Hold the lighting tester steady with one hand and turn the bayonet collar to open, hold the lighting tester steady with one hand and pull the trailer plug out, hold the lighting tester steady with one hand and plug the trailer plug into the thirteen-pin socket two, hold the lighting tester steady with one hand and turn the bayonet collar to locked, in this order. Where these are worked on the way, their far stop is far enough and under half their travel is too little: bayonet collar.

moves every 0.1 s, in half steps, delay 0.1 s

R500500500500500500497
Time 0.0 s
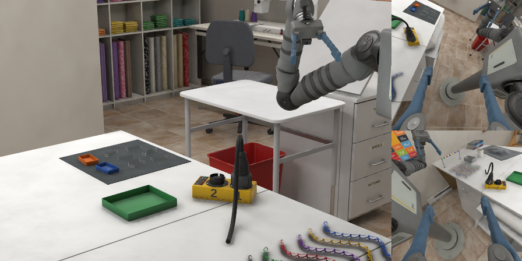C517 R589594733508550414400503493124e581642811 L632591627465563569576477561124e693623566

R488500490500504500500 L486506499500498502500
R467500477502508500493 L464514495500494502496
R440500456504514500500 L432526493498488506500
R416500437504520498490e474470493 L404536490498484508500
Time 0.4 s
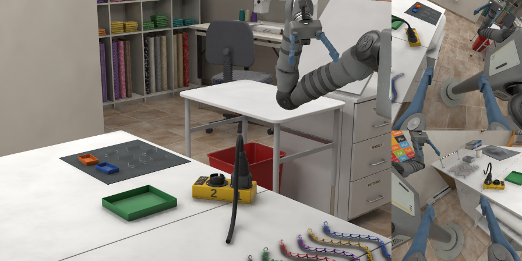C517 R586594731506551414400503495117e580642811 L628593627463563568575477562120e693623567

R401502420504526498500e465468481 L386544490496480510500
R395506410504528500495e459468470 L376552491496478510496
R396510404506530500500e457468462 L374556493496478512500
R400512400506530500495e454470454 L376558495496478512500
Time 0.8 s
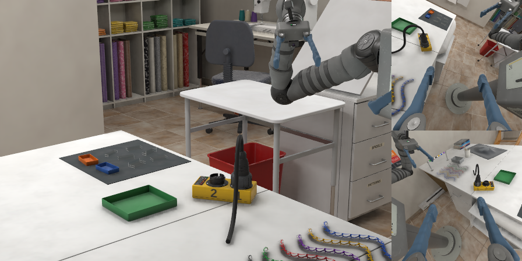C517 R570595719496554416400505508107e575636810 L610600625454562563570482570116e688626568

R406516395504530500500e454474444 L376560499498478512500
R412520391504530500495e456478434 L378562503498478512495
R420526389504532500500e457484426 L380566506496476512500
R426532385504532500494e461486417 L382570508496476512500
